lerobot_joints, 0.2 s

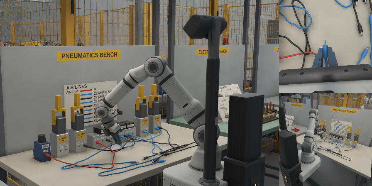R joints -30 34 100 -28 64 135, 536 161 83, 1 -48 -88, -100 -3 1, 12. Torso joints 479. Base. Camera -955 1321 633, 74 -65 -15, -66 -75 0
{"j1.pos": -29.5, "j2.pos": 33.9, "j3.pos": 100.5, "j4.pos": -28.2, "j5.pos": 63.5, "j6.pos": 134.7, "grip.pos": 11, "t1.pos": 478.8, "forward.pos": 0.0, "left.pos": 0.0, "turn_left.pos": 0.0}

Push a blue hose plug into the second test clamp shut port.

{"j1.pos": -31.3, "j2.pos": 34.1, "j3.pos": 100.2, "j4.pos": -31.7, "j5.pos": 60.9, "j6.pos": 129.1, "grip.pos": 0, "t1.pos": 478.9, "forward.pos": 0.1, "left.pos": 0.0, "turn_left.pos": 0.0}
